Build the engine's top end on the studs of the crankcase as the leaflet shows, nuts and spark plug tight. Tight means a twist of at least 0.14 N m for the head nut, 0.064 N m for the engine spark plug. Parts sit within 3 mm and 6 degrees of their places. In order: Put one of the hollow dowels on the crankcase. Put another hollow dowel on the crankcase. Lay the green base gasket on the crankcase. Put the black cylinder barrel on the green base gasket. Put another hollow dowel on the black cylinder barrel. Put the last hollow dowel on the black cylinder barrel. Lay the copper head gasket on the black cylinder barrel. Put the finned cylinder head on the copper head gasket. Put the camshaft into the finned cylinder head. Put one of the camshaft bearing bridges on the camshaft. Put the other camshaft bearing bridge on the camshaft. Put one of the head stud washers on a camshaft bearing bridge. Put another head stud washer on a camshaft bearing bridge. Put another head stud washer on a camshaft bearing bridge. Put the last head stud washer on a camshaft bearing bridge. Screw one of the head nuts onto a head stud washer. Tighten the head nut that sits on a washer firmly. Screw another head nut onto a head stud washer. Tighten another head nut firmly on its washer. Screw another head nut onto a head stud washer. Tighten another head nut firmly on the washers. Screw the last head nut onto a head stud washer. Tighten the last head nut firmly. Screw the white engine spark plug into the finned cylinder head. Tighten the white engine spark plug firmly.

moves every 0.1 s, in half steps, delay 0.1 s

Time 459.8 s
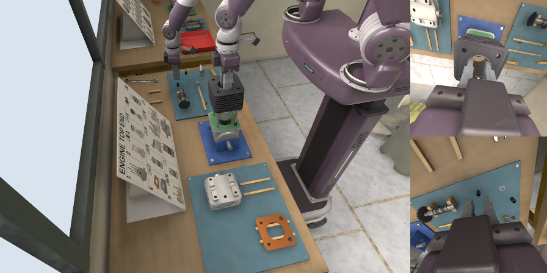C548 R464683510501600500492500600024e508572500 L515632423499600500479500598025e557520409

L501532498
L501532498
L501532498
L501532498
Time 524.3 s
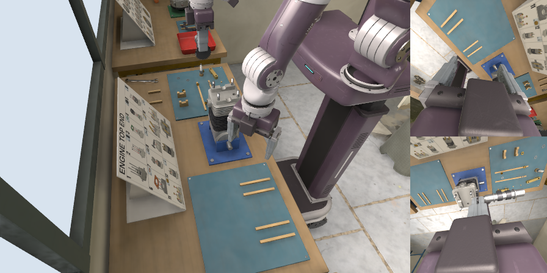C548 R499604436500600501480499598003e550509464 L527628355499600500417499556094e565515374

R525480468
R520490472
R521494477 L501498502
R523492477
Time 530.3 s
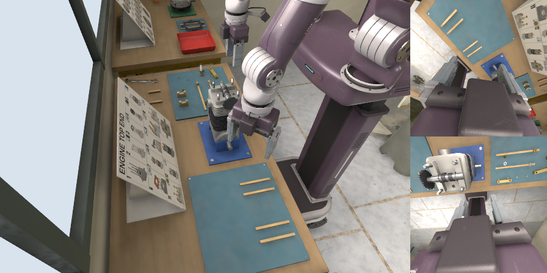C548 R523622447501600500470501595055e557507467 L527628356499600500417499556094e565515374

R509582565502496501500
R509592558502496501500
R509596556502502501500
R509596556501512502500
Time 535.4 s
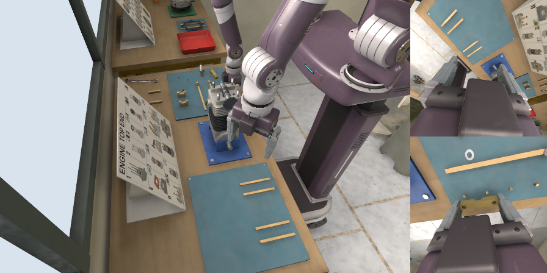C548 R528690483500600499478501597083e517564483 L527628356499600500417499556094e565515374

R495440474500476500500
R492436467500466500500
R492434461501464498500
R489432458501466498500
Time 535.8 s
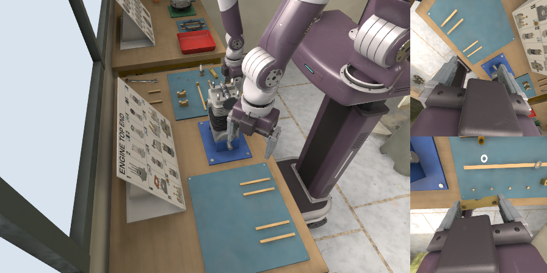C548 R527677478500600500461500592083e521550477 L527628356499600500417499556094e565515374

R487426455498472499500
R488424453498476499500
R490436460500482500500
R494450467500488500500
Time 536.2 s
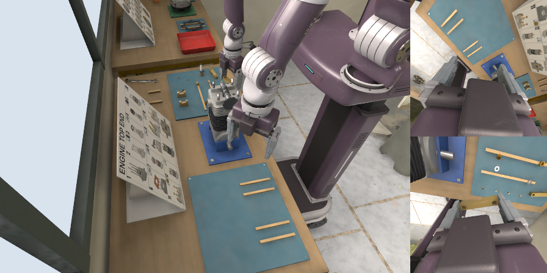C548 R524661468500600500442500582083e529534469 L527628356499600500417499556094e565515374

R493456471500490500500
R492458475501490498500
R496464478501490498500
R499470481498490499500
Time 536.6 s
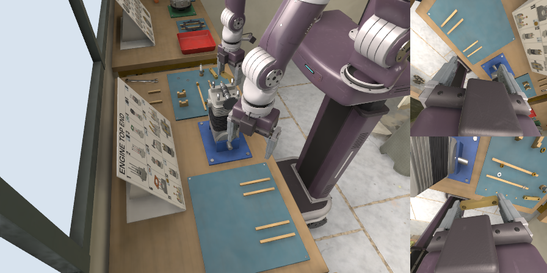C548 R522651462500600501436500576083e534525466 L527628356499600500417499556094e565515374

R497470481498490499500
R497468481500488500500
R496460476500484500500
R494450469500476500500
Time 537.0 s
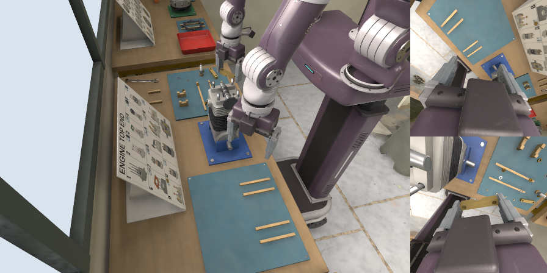C548 R521644457500600500429500571083e539520464 L527628356499600500417499556094e565515374

R491442464500468500500
R492444467500466500500
R494452469500468500500
R492458469500468500500
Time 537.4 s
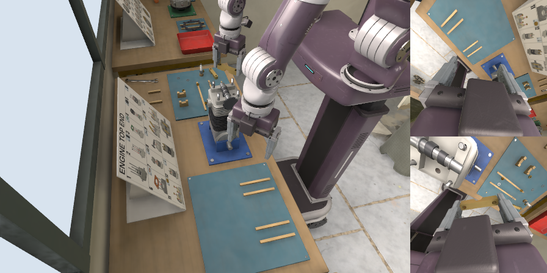C548 R519633450500600501416500554083e547513464 L527628356499600500417499556094e565515374

R492464467500468500500
R491468464498468499500
R490474462498468499500
R491484464500468500500
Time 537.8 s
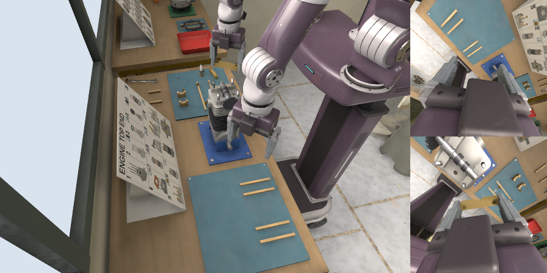C548 R517625443500600500405500532083e551510463 L527628356499600500417499556094e565515374

R492496467500468500500
R494504469500468500500
R494510476500470500500
R496512482498470501500
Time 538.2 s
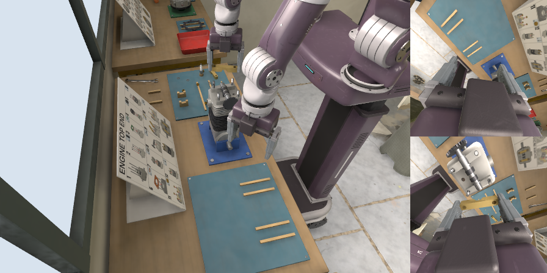C548 R515624435501600501400500508083e550512459 L527628356499600500417499556094e565515374

R499512489498468501500
R501512496500468500500
R502510501500476500500
R502504501
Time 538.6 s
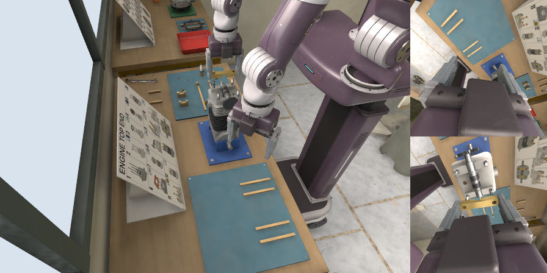C548 R514627432500600501401501484083e548514457 L527628356499600500417499556094e565515374

hold
hold
R501498502
hold
R501498502500498500500
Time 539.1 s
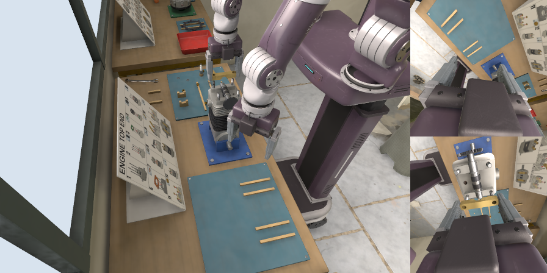C548 R514627432500600500402500480083e548514456 L527628356499600500417499556094e565515374

hold
hold
R502500501
R502504501
R501506502
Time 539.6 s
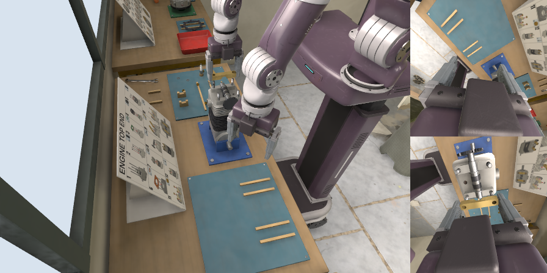C548 R514628432500600501402501479083e548514456 L527628356499600500417499556094e565515374

R501506502
R501508502
R501508502
R501504502
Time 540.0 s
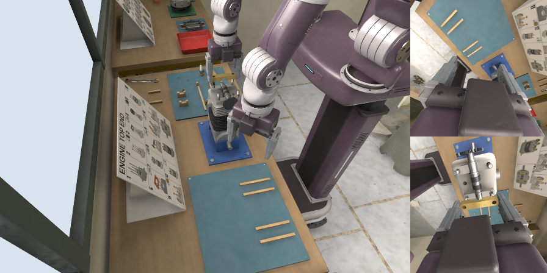C548 R514629432500600501402501479083e547515456 L527628356499600500417499556094e565515374

R501502502
hold
hold
hold
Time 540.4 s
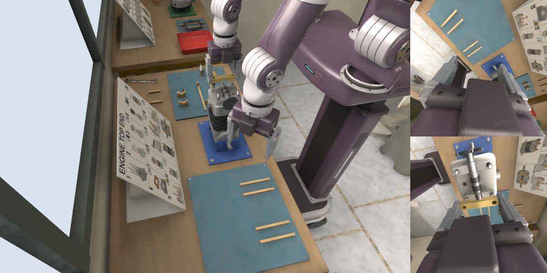C548 R514630432500600500402500479083e546516455 L527628356499600500417499556094e565515374

hold
hold
R503498503
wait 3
R501502502
R501506502
R501510502
R501514502
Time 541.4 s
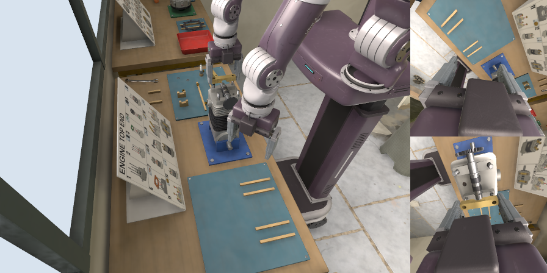C548 R514631432501600500402501479083e546516455 L527628356499600500417499556094e565515374

R501518502
R501518502
R501512502
R501506502
